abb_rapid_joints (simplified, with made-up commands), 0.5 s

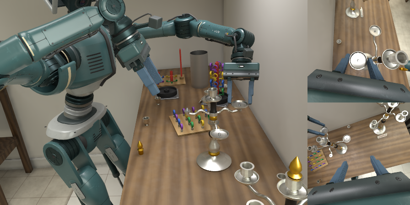R joints 128 66 -100 119 -80 84 38, 435 -254 1183, 42 12 -90, 27 -96 0, 68. L joints 94 15 -98 54 -56 65 -53, 611 5 1035, 5 -56 -83, -100 -9 1, 52. Torso joints 428. Base. Camera 708 -873 1439, -38 83 -41, 92 37 -10
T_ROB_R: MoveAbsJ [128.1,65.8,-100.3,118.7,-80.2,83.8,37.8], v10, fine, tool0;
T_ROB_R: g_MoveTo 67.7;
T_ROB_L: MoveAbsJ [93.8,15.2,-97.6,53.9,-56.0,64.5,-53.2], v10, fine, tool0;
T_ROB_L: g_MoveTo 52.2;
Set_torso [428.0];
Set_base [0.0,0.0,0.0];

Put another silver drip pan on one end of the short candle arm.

T_ROB_R: MoveAbsJ [128.0,65.8,-100.3,118.6,-80.2,83.8,37.8], v10, fine, tool0;
T_ROB_L: MoveAbsJ [93.0,15.4,-97.5,54.0,-56.1,63.8,-53.6], v20, fine, tool0;
T_ROB_L: g_MoveTo 68.2;
